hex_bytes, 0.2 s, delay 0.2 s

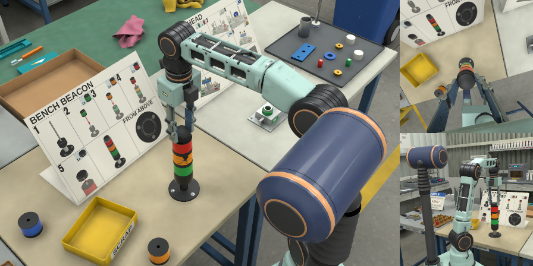R -51 843 856, 0 100 0, 71 0 71, 46. Base. Camera 1100, 0 71 71, 100 0 0

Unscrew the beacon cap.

800800800800800800909800800800
